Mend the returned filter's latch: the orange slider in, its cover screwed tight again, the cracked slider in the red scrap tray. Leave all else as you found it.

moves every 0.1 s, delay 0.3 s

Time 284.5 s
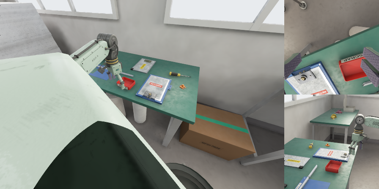C545 R460597368500600500435500576120e437550282 E549546

hold
B502500504
B508501516
B517503531
B525505545
B531506556
B534507563
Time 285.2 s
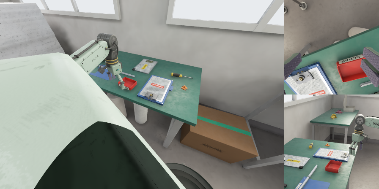C545 R460597369500600500435500576120e437550282 E549546

B536508566
B536508568
B533507562
B530506556
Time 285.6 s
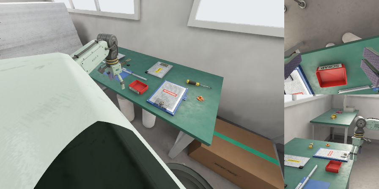C545 R460597369500600500435500576120e437550282 E549546

B524505545
B516503531
B508501517
hold
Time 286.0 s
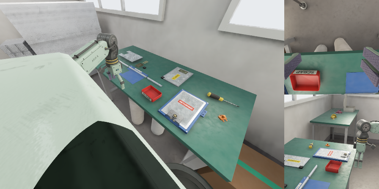C545 R460597368500600500435500576120e437550282 E549546

hold
hold
hold
hold
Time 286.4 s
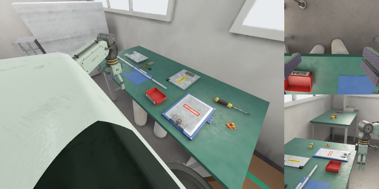C545 R460597368500600500435500576120e437550282 E549546

E497500
E479501
E449502
E416503
E395503
E392503
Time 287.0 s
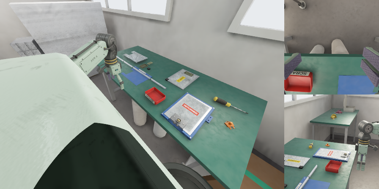C545 R453597366500600500432500573120e435550279 E547546

E409503
E440502
hold
hold
